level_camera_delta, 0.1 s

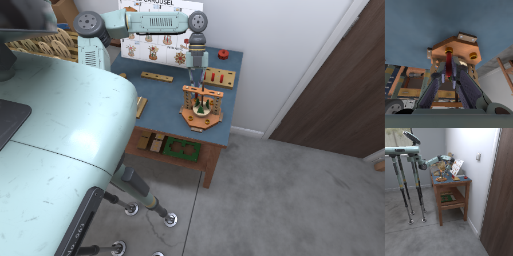R 20 609 543, 0 83 -56, 100 1 2, 11. Base. Camera 1541, 0 86 51, 100 0 0

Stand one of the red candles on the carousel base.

R500507501499500500495 B500500500
